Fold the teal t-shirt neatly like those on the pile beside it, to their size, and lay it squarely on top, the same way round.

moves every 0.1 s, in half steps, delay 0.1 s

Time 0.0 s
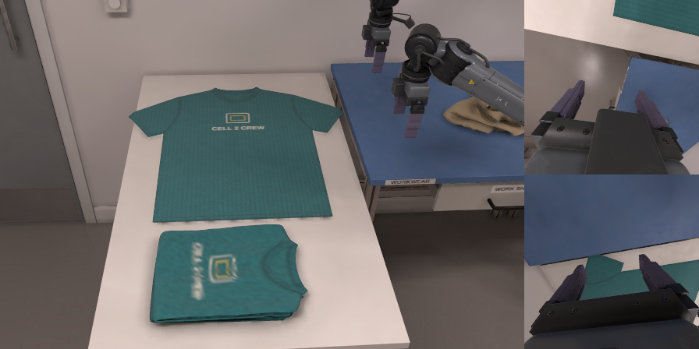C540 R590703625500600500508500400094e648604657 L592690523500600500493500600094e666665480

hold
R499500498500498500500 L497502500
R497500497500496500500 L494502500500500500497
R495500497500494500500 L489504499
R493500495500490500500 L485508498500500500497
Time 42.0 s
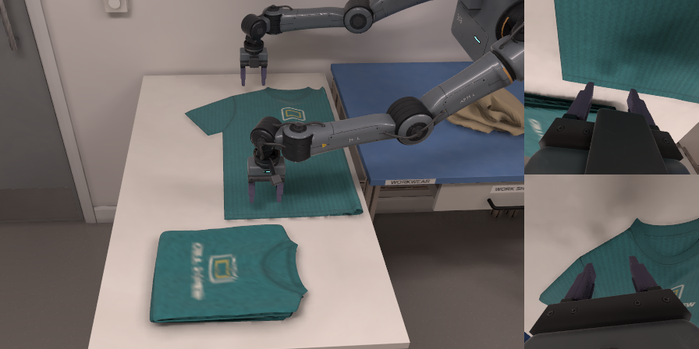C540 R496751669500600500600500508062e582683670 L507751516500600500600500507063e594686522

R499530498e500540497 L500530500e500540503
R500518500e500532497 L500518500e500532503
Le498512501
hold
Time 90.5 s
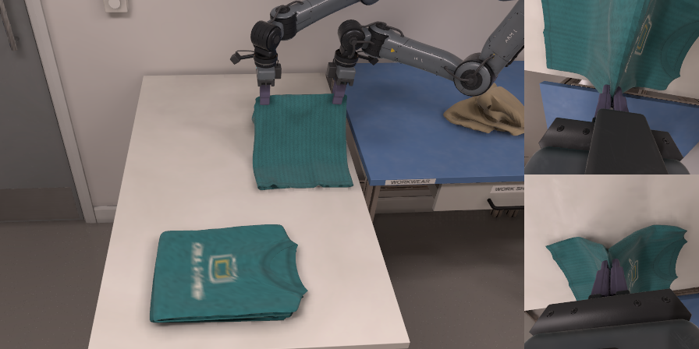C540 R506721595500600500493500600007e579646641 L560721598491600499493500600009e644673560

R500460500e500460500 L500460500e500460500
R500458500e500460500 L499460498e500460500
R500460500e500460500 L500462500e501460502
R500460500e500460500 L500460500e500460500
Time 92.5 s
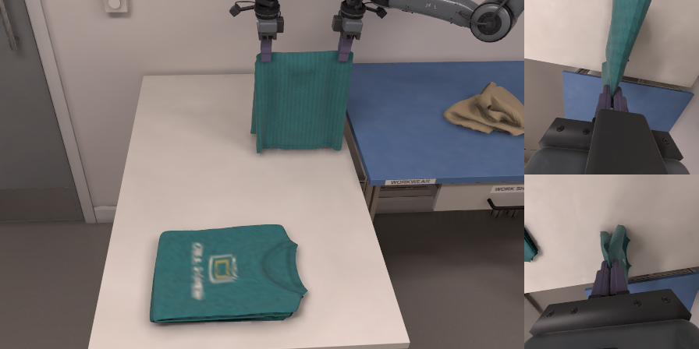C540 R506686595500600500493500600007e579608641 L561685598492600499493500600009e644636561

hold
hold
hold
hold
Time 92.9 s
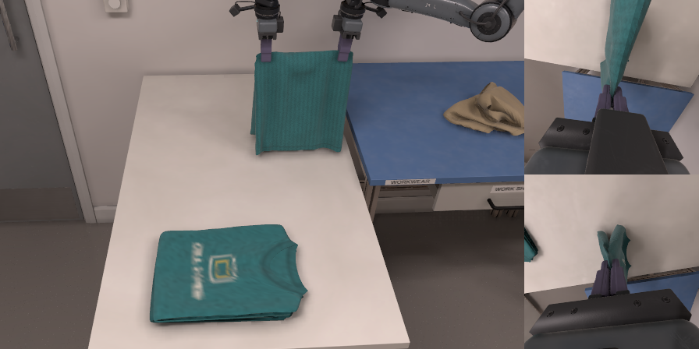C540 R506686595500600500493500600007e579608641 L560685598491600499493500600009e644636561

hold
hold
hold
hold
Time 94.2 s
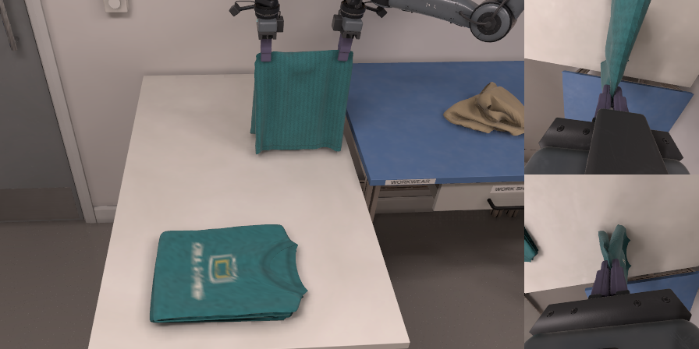C540 R506685595500600500493500600007e578608641 L560685598491600499493500600009e644636561

R494480500 L495480497500502500500
R494480502500504500500 L495478494500504500500
R493476501500506500500 L492476491500506500500
R493476501499508498500 L491476487500508500500
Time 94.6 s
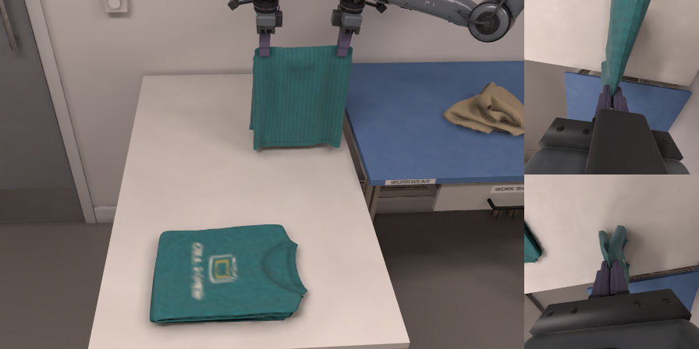C540 R504681595500600500495500600007e579608641 L559681597491600500495500600009e643636559

R493480504499510498500 L493480483500510500500
R492484507500514500500 L493486480500514500500
R494490508500516500500 L493490477497516500500
R495492510497518500500 L493492474497518500500
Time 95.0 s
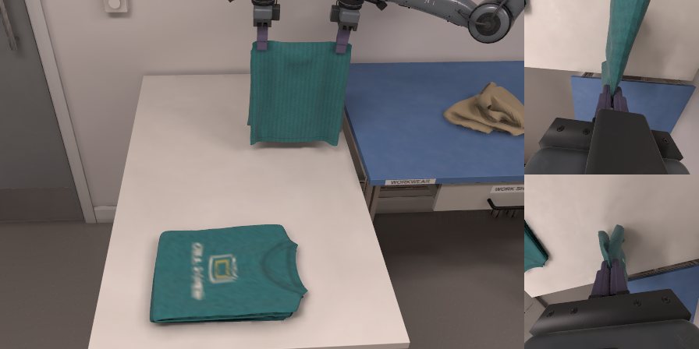C540 R503677595500600499504501600007e579608641 L558677593491600500504500600009e642636557

R496494511497522500500 L491492471497522500500
R498494513497524500500 L491494468496524501500
R498494513496526501500 L490494464496526501500
R501494513496528501500 L488494462496528501500e512504495
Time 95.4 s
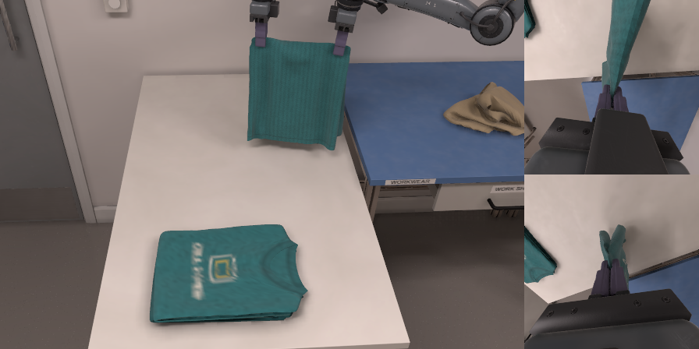C540 R502675598500600497521503598007e580610642 L556675586491600499520503598008e642636555

R503496513496528501500 L488496465494528502500e511504498
R503498513494526502500 L488496465494528502500
R506498513496526501500 L487496464497526503500
R511498512497526503500 L487498467497526503500
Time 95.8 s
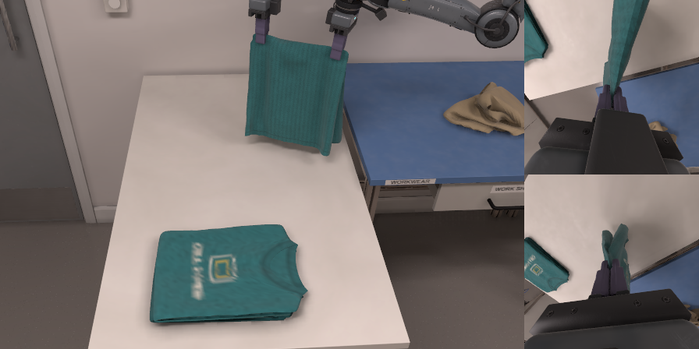C540 R503675601497600493541507591007e584615644 L553674578489599497541507591008e643636554

R511498509497526503500 L489498470496526501500
R514500509498524501500 L491498471496524501500
R515498508498524501500 L488498471497524503500
R517498507498524501500 L491498471497524503500
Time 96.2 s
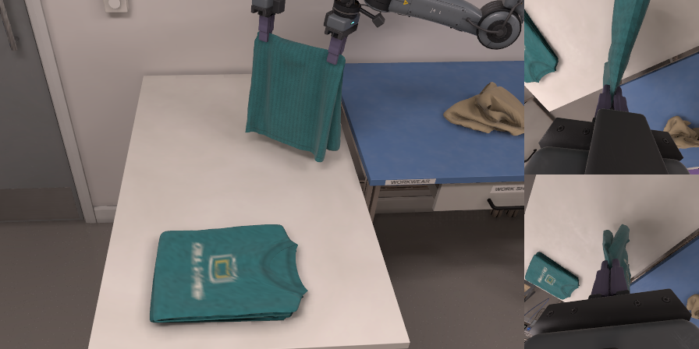C540 R505674603494600492557510582007e589621646 L550674572487599497557510582008e644637553

R518498505497524503500 L492498473498522501500
R521498506497524503500 L489498472498524501500
R524500506498524501500 L490500474497524503500
R522500504498522501500 L490500474497524503500
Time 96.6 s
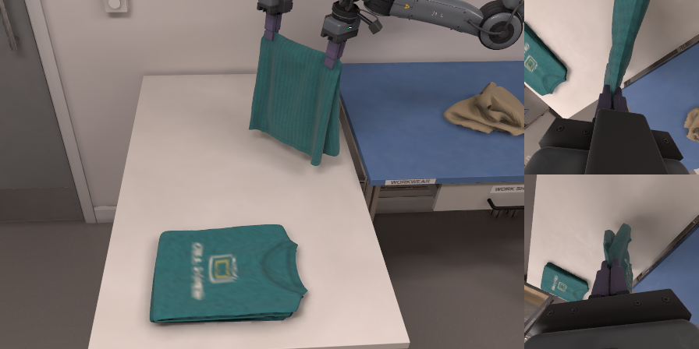C540 R510674605491599492571512569007e595626647 L548674565485599498571512570008e644637553

R524498503498522501500 L492498475497524503500
R527498503498524501500 L492496475500522503500
R528500502498524501500 L492498475500522503500
R530500501498524501500 L493500477497524503500
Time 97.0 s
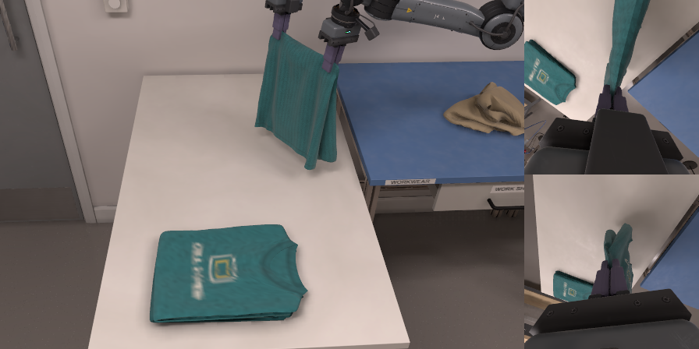C540 R515673605488599492582514556007e601630650 L546673560483599500581514557008e644637553

R530498501498522501500 L493500480497524503500
R533500501498522501500 L493498480498522501500
R533500498498522501500 L494498481498522501500
R530500498500520503500 L495498483500520503500
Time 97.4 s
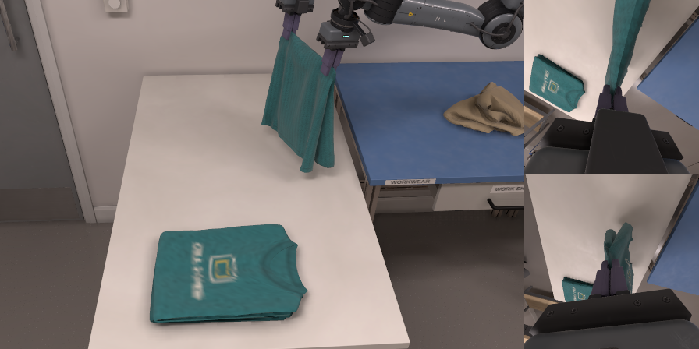C540 R522673605486599493590516540007e607633653 L545673555482598501590516541008e644637554

R526500499500516503500 L497500487500518503500
R523500499500514500500 L496500490498514501500
R517500498500512500500 L498498491500510500500
R511498498498508501500 L499498493500508500500
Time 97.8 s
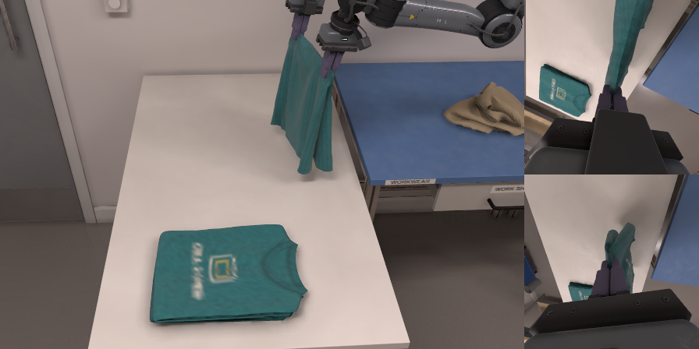C540 R528673605484599495594517529007e611636656 L544674552481598503594517530008e643636555

R509500498 L500500497500506500500
R504500499500502500500 L500500497
hold
hold
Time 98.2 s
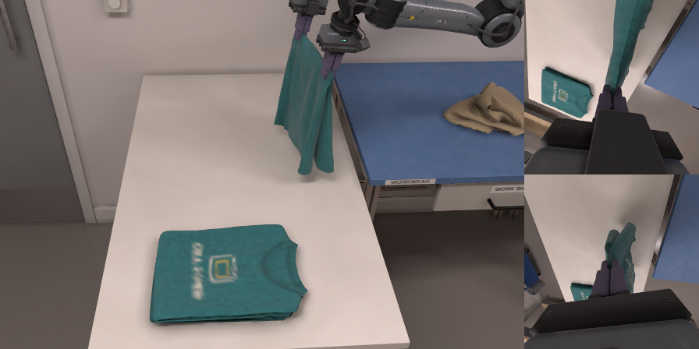C540 R529673605483598495595518526007e612636658 L544673552481598504595517527008e643636555

R500500500
hold
hold
hold
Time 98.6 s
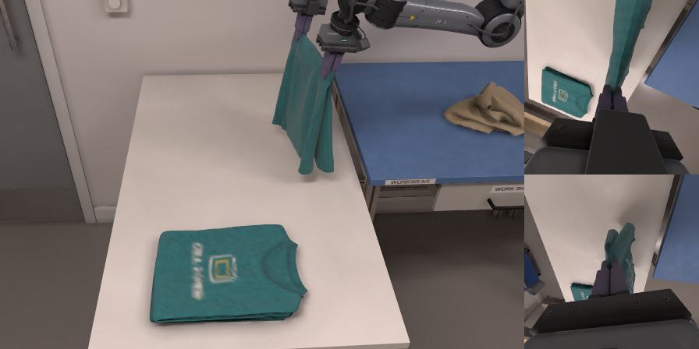C540 R529673605483598495595518526007e612636658 L544673552481598504595517527008e643636555

hold
hold
hold
hold
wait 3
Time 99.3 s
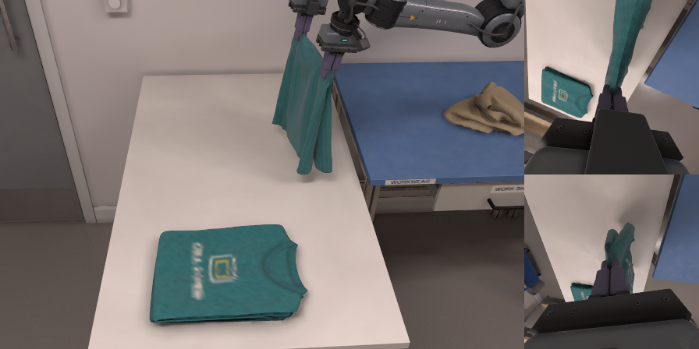C540 R529673605483598495595518527007e612636658 L544673552481598504595517527008e643636555

hold
hold
hold
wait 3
B500503499
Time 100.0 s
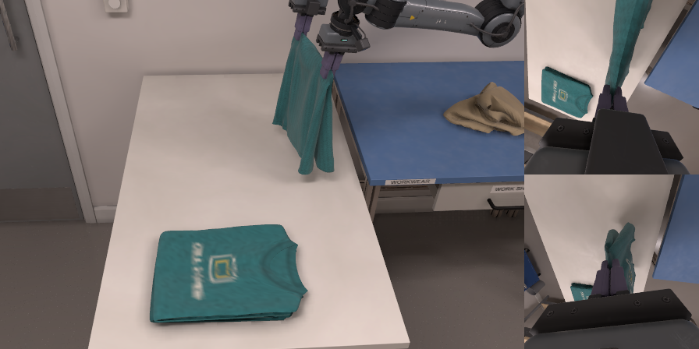C540 R529673605483598495595518527007e612636658 L544673552481598504595517527008e643636555

B501509498
B502517497
B503525495
B503532493
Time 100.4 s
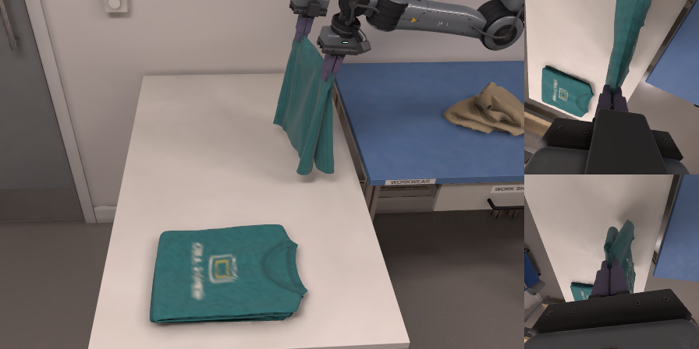C540 R530673601483598495595518526007e613636654 L545673548481598504595517526008e643636552

B504539492
B505545491
B506550490
B506555489
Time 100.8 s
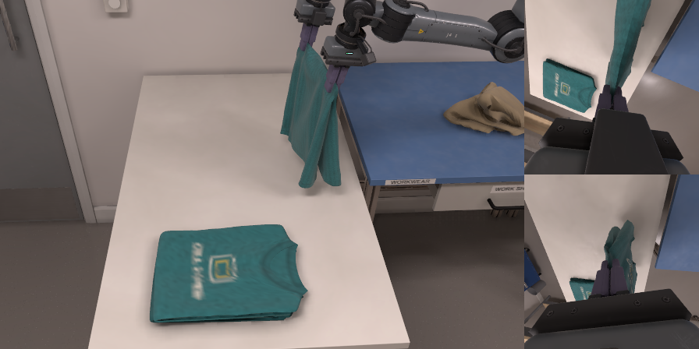C540 R533673586483598496596518523007e617636639 L546673533481598504596517524008e644636536

B506560488
B507564487
B508567486
B508568486
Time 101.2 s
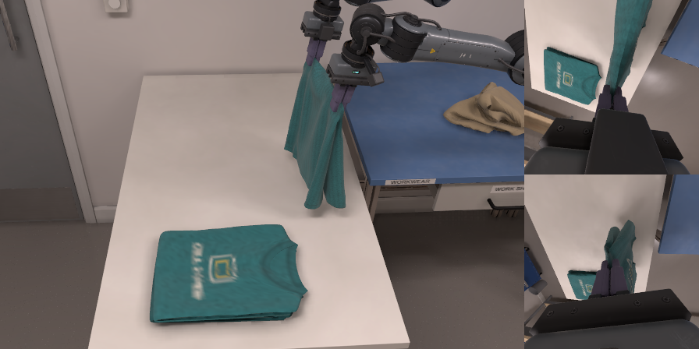C540 R536673565483598496596518520007e622636615 L547673511482598505596517520008e646636511

B508570486
B508570486
B508570486
B508568486
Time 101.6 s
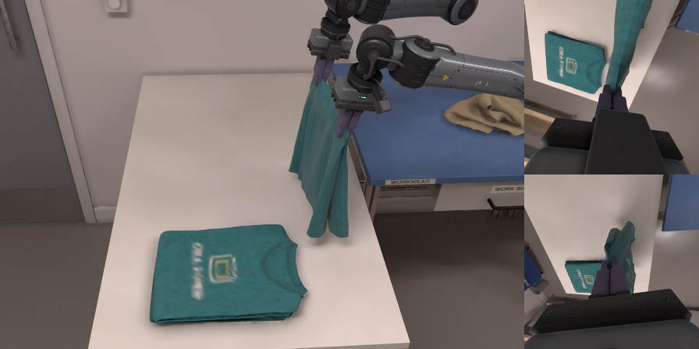C540 R539673539483598497597518515007e626636586 L547673485482598506597517516008e646636481

B507566486
B507563487
B507560488
B506555489
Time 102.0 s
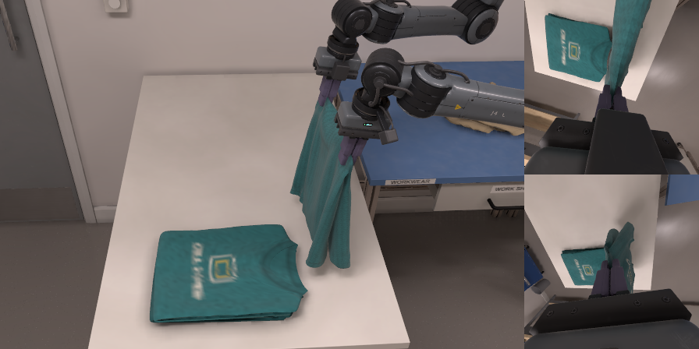C540 R540673516483598498598518511007e630636559 L547673461482598506598517512008e645636453

B505550489
B505544491
B504538492
B503531494
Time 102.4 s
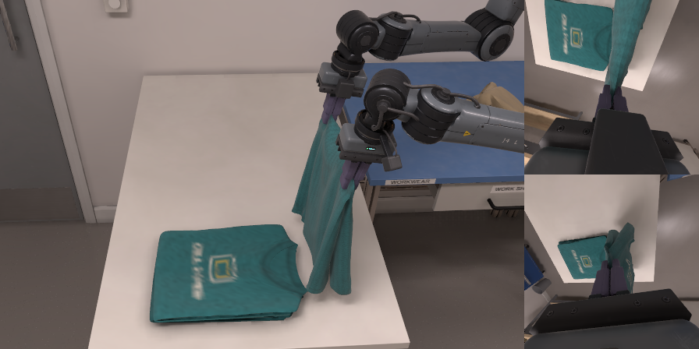C540 R541673499482598498598518508007e632636538 L545673444482598507598517509008e643636431

B502524495
B502517496
B501510498
hold
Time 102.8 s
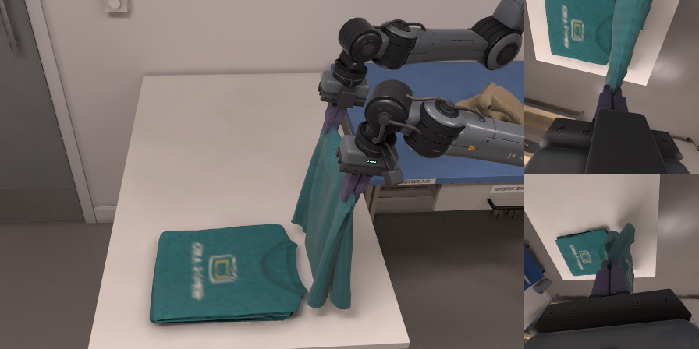C540 R541673491482598499598518507007e632636527 L545673436482598507598517507008e642636421

hold
hold
hold
hold
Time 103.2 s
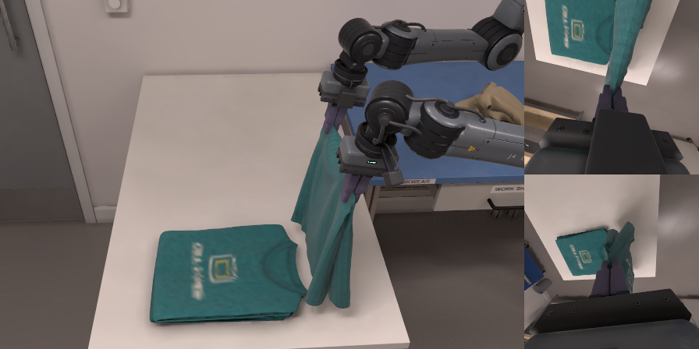C540 R541673491482598499598518507007e632636526 L545673436482598507598517507008e642636420

R500500500
hold
hold
hold
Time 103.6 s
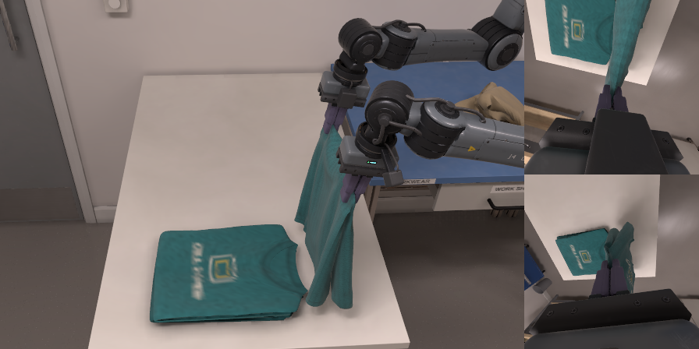C540 R541673491482598499598518507007e632636526 L545673436482598507598517507008e642636420

hold
hold
hold
hold
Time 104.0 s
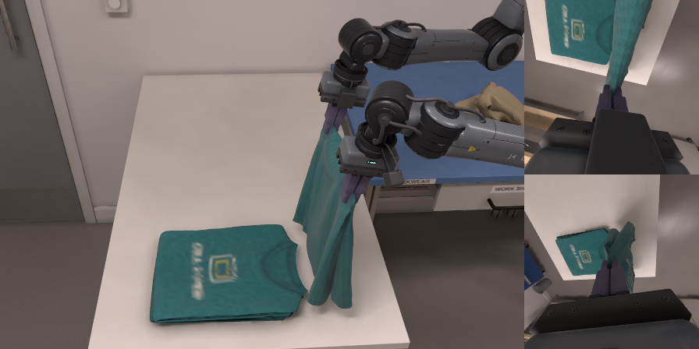C540 R541674491482598499598518507007e632636526 L545673436482598507598517507008e642636420

hold
hold
hold
hold
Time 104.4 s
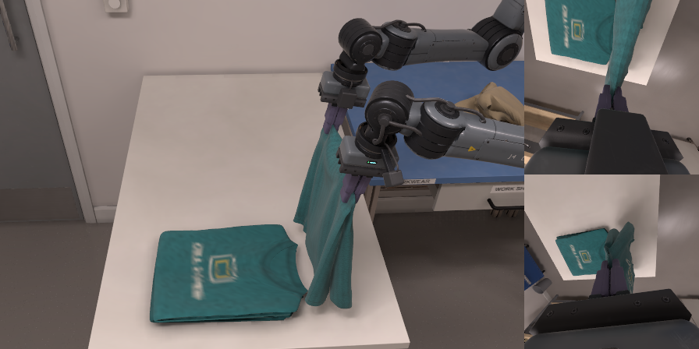C540 R541673491482598499598518507007e632636526 L545673436482598507598517507008e642636420

hold
hold
hold
hold
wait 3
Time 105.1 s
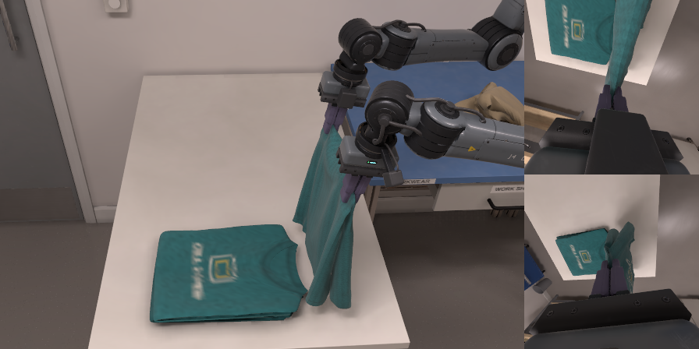C540 R541673491482598499598518507007e632636526 L545673436482598507598517507008e642636420

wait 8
R500502500 L500502500
R500512500e500514500 L500514500e500514500
R500530500e500530500 L500530500e500530500
R500542500e500540500 L501540502e500540500
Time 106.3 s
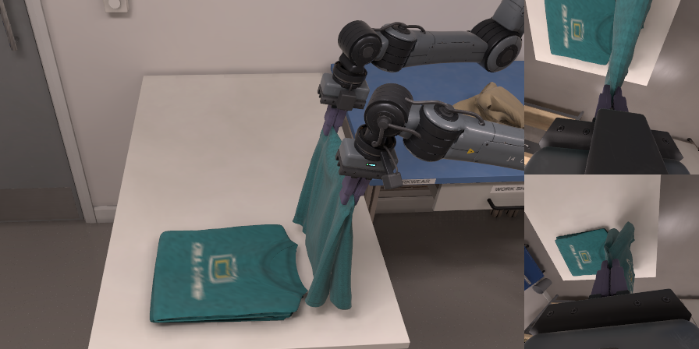C540 R541676491482598499598518507007e633637526 L545676436482598507598517507008e642637420

R500540500e500540500 L500540500e500540500
R500534500e500538500 L500534500e498538501
R500520500e500524500 L500520500e498524501
hold
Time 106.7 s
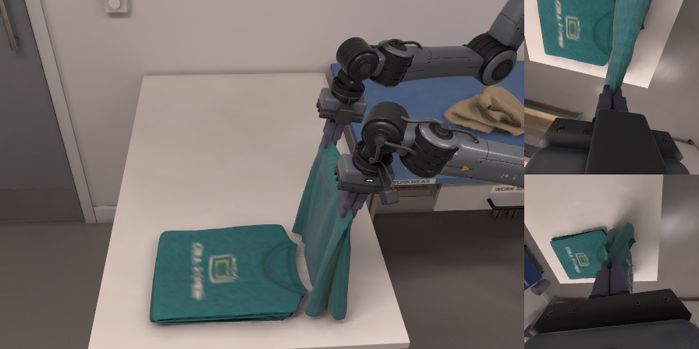C540 R541684491483598499598517507007e633646526 L545684436482598507598517508008e642646420

hold
hold
hold
hold
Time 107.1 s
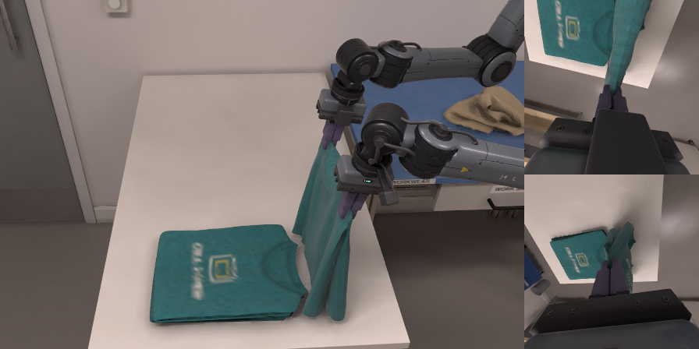C540 R541684491482598499598518507007e632647526 L545684436482598507598517507008e642647420

R494498500 L496500498
R489498499 L489500499
R480500499 L480500499
R475500498 L475500498
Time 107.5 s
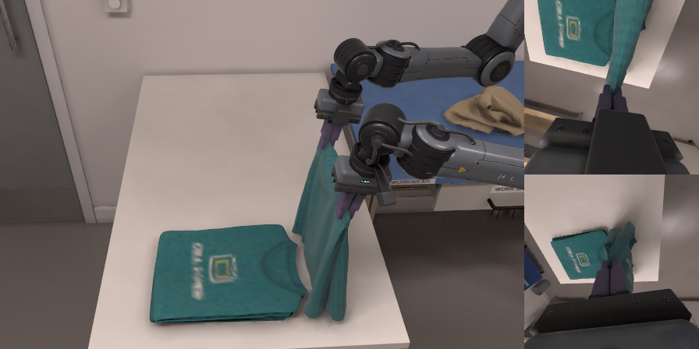C540 R539684491483598499598518507007e631646526 L543684436482598507598517507008e641646420

R469498498 L469500498
R466500498 L467500499
R467502499 L467498499
R467500499 L466500498
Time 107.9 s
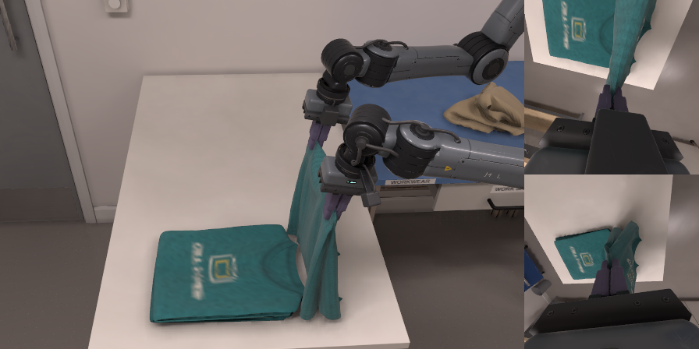C540 R532684490483598499598517507007e626644524 L537684436482598507598517507008e635644419

R465500499 L466500498
R466500498 L466500498
R468500496 L466500498
R466500498 L466502498500500503500
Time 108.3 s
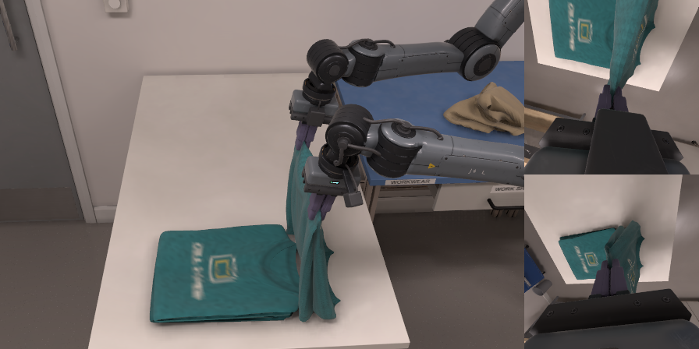C540 R525685490483598499598517507007e620640521 L529685435483598507598517507008e628640419

R466502498500500503500 L466502498
R466502498500500506500 L468502496500500506500
R466502498498500507500 L468502496501500507500
R468502496499500508500 L468502496501502507500
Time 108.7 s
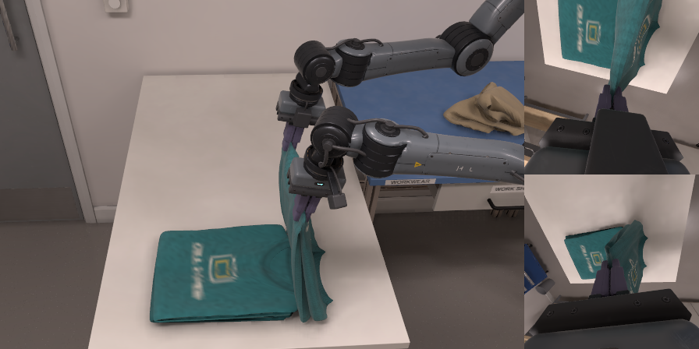C540 R517685490480598498598520507007e614637520 L522685435479598507598520508008e622637417

R470504497501500507500 L468502496498502507500
R473502500500500506500 L473502497498500507500
R480502499500500506500 L480502499500500506500
R487502498 L487502501
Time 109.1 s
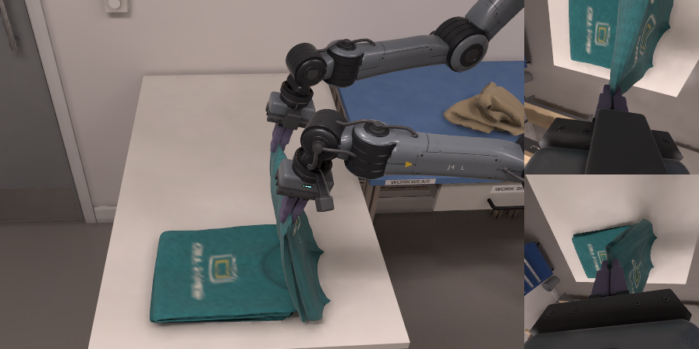C540 R511686489476597498597524507007e611634519 L515686434475597507597525507008e618634416

L494500500500500503500
R497498500498500501500
hold
hold
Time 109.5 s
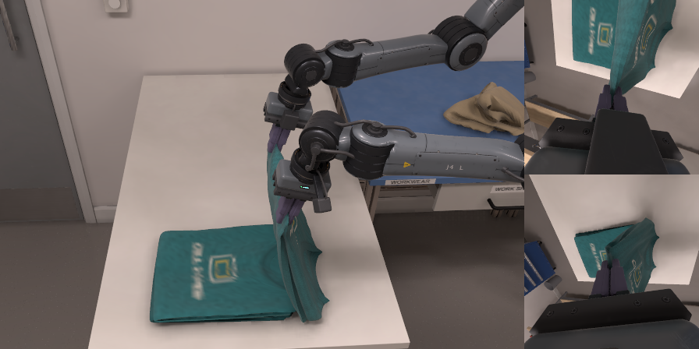C540 R510686489475597498596526507007e610633519 L514686434474596507596526507008e618633415

hold
hold
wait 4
R497500500 L498500501
R492500499500502503500 L493500501500500503500
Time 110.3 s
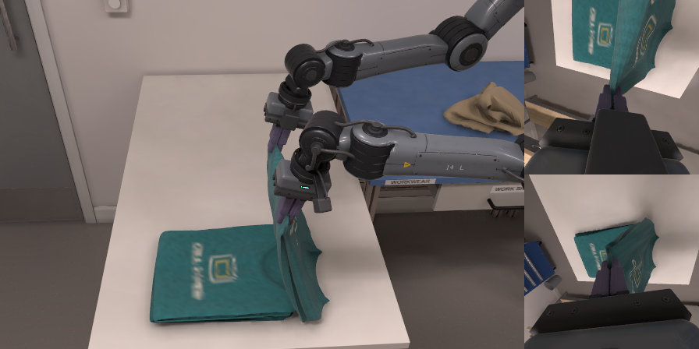C540 R510686489475597498596526507007e610633519 L514686434474596507596526507008e618633415

R487502498499502508500 L486502499500500506500
R480504499499500511500 L479504497499500508500
R475508498499500511500 L473506500499500511500
R467506499499500514500 L469506498499500514500
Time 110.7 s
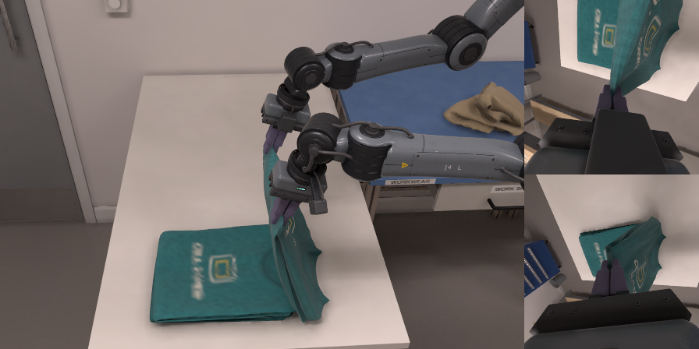C540 R507687489469595498595531507007e610633519 L511687434469595506595530507008e617633415

R469508498499500514500 L469508498499500514500
R472510498499500514500 L470510497499500514500
R469510498498500515500 L469510498499502517500
R470510499498500515500 L472512498499502517500
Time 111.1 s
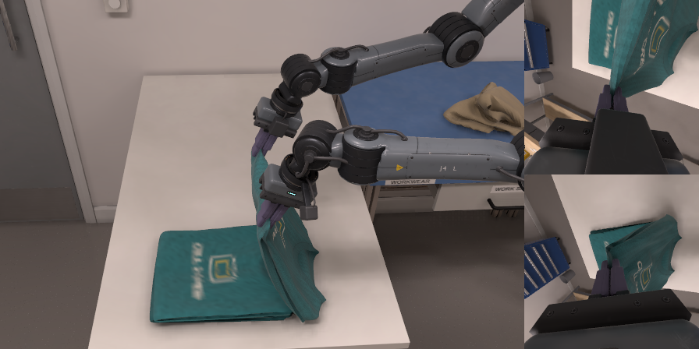C540 R500689488459591497591541507007e608631520 L504689433459591506591540507008e615631413

R472512498499500514500 L473514497499500514500
R472512498499500514500 L472512498499500514500
R472512498499500514500 L472512498499500514500
R480512499498500513500 L480510499499500511500
